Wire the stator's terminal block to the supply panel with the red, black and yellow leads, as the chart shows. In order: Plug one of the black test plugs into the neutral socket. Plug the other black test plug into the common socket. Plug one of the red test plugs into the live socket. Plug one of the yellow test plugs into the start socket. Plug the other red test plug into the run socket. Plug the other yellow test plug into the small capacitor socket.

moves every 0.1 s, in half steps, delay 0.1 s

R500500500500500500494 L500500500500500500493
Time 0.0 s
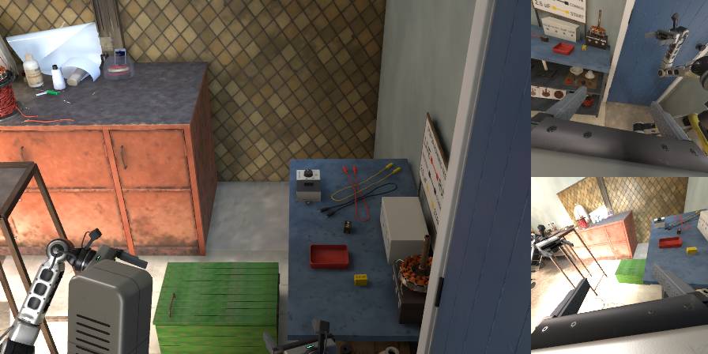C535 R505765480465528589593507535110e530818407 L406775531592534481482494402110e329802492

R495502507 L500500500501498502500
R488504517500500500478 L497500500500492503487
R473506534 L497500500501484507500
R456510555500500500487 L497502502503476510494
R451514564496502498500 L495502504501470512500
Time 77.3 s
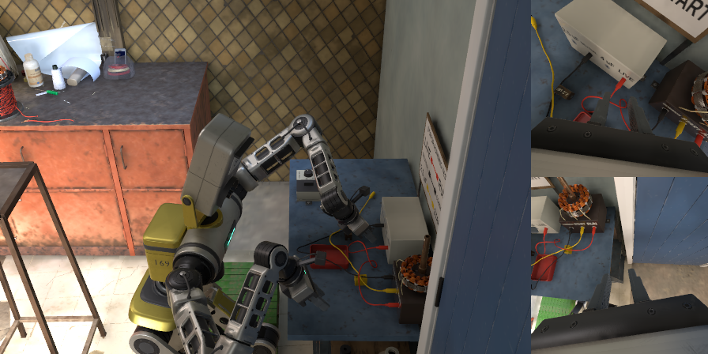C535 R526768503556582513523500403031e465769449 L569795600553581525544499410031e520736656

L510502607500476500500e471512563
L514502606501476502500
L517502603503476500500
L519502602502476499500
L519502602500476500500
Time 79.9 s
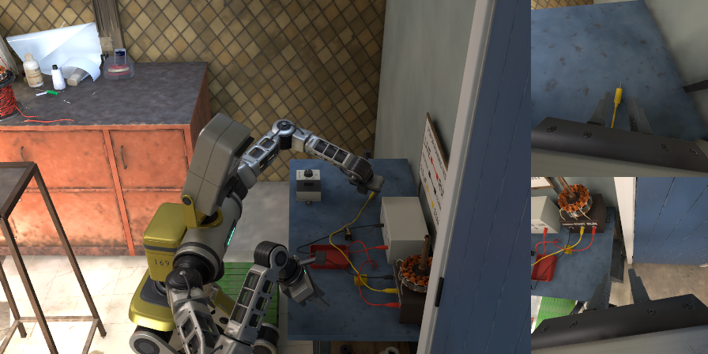C535 R526768503556582513523500403031e465769449 L583816678531581550585500448031e505761687

L503518508
L504516505
L501512504
L501508502
hold
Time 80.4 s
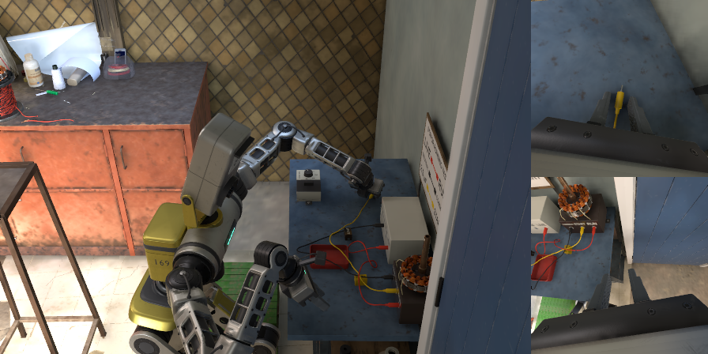C535 R526768503556582513523500403031e465769449 L583820680531581550585500447031e505762687

hold
L500502500498500501469
hold
L500502500500500500500
L501502502
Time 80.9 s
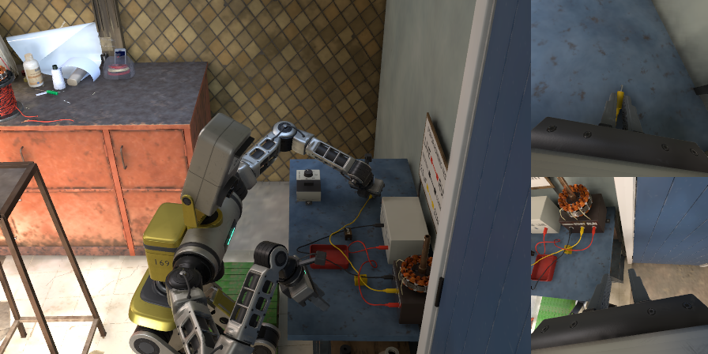C535 R526768503556582513523500403031e465769449 L583820679531581550585500447011e505762687

L501500502
L501486502
L500468500500502500500
L499446496500510500500
L498432491500520500500
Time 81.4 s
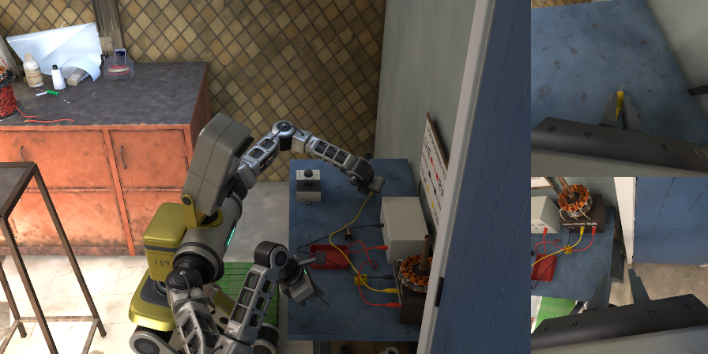C535 R526768503556582513523500403031e465769449 L583814679532581549583500445011e504761688

L498434481500528500500
L493448472500534500500
L488464461500538500500
L483474452500538500500
L482486448500536500500
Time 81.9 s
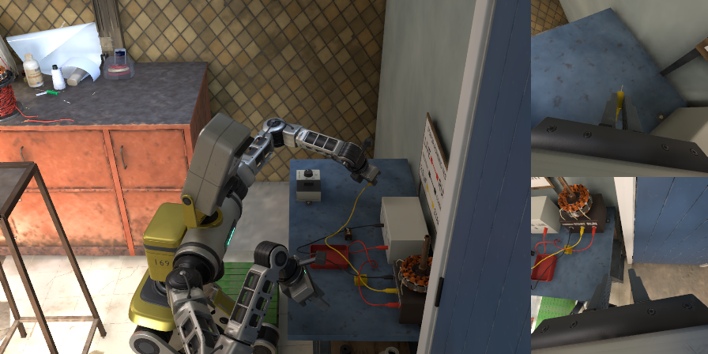C535 R526768503556582513523500403031e465769449 L581801671546581536562500421011e497761692

L481494446500536500500
L480500445500536500500
L478504443500536500500
L478506443498538501500
L478506443498538501500e485502507
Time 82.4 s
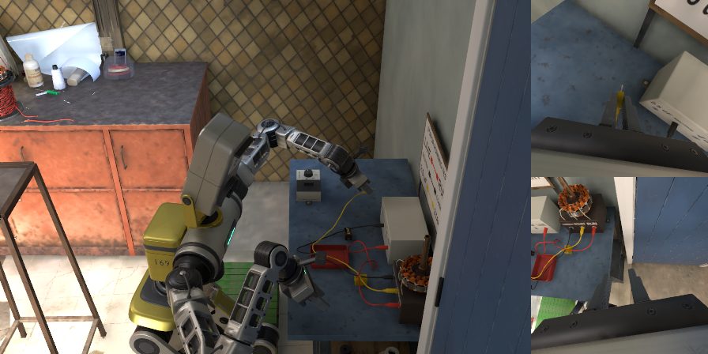C535 R526768503556582513523500403031e465769449 L575801655556581519531500405011e493763695

L480508445500536500500
L484510444500536500500
L492522445498534501500
L503532449500530500500
L514536466500518500500
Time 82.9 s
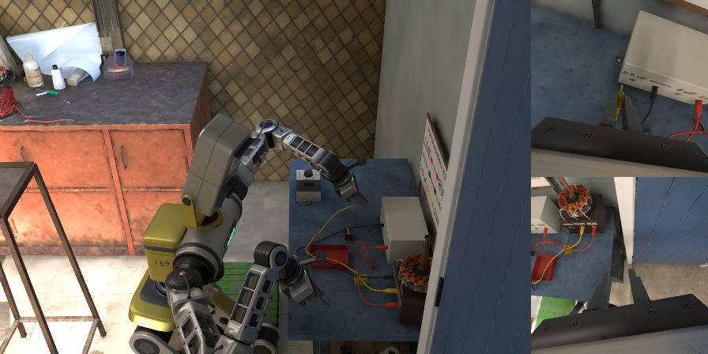C535 R526768503556582513523500403031e465769449 L572806641559581500500500400011e493764695

L519532485
L515522496
L509510498
L504504502
hold
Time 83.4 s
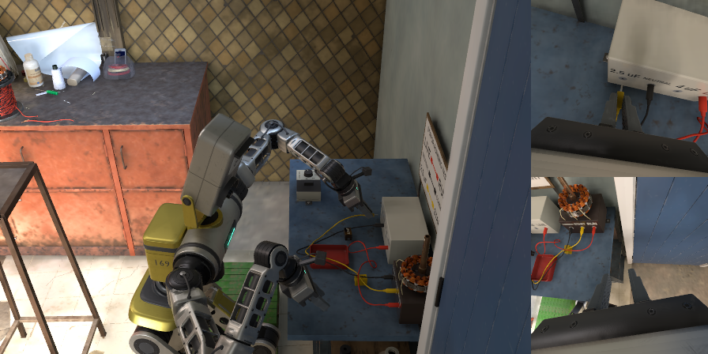C535 R526768503556582513523500403031e465769449 L576811639559581498497500400011e495763693

hold
L500500500
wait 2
L502500499500502500500
L507498499
L510498500
L510498500
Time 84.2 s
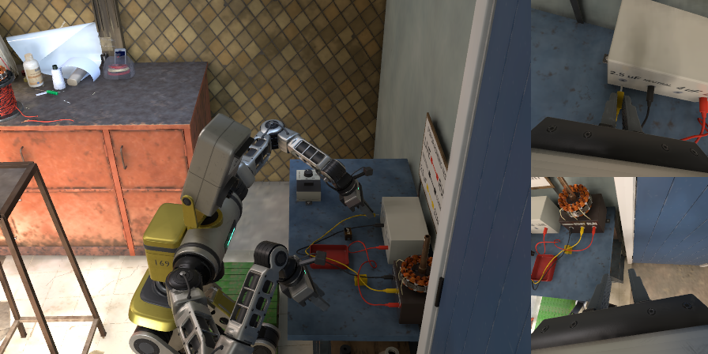C535 R526768503556582513523500403031e465769449 L577811639559581498496500400011e496763693

L510500500
L510500500
L510500500
L512500499
L513500500
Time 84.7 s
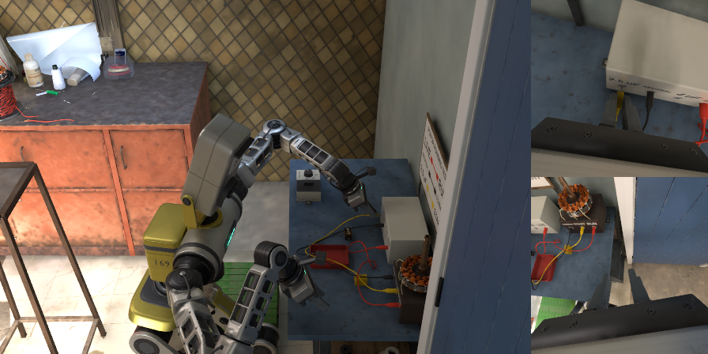C535 R526768503556582513523500403031e465769449 L579811639558581498497500400011e498762692

L514500499
L516500500
L516500500
L518500501
L522500498
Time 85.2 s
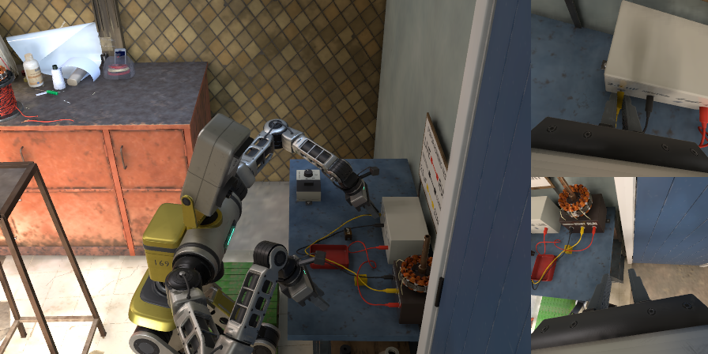C535 R526768503556582513523500403031e465769449 L581811639558582498496500400011e499761691

L520500500e508490494
L517500499
L514500499
L510500500
L506500501
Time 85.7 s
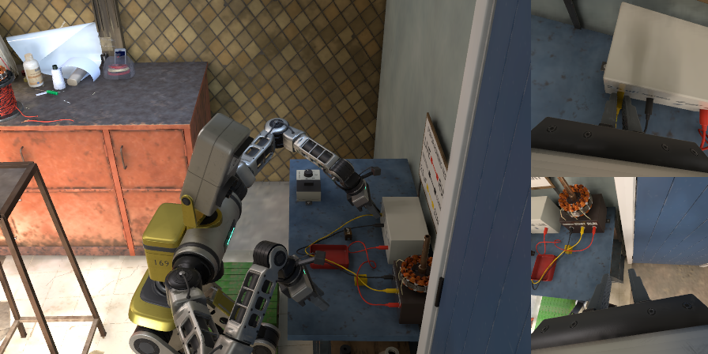C535 R526768503556582513523500403031e465769449 L582811639558582498497500400011e500760691

L502500499
L499500498
hold
hold
L499500498500500500520
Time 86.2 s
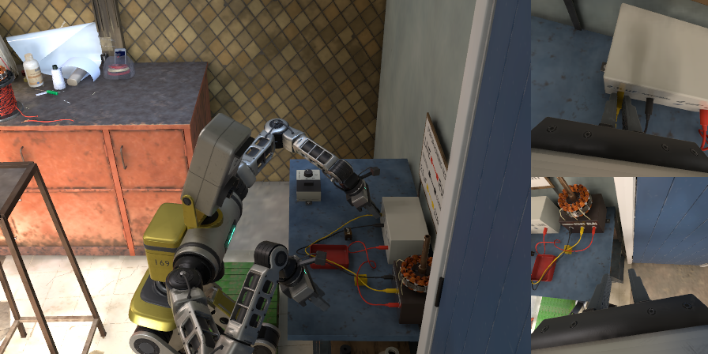C535 R526768503556582513523500403031e465769449 L582811639559581498497500400011e499761691

hold
L498500501
hold
L498496501
L494486499
